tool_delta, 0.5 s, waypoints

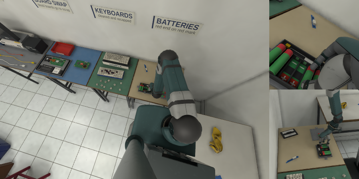R 144 1004 412, -24 97 6, 25 0 97, 15, tips 15 25 124, 15 68 126, 7 43 74. Camera 1039, 0 93 37, 100 0 0

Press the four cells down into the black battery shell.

R561499507500514501501t500499500i500501500m500500500
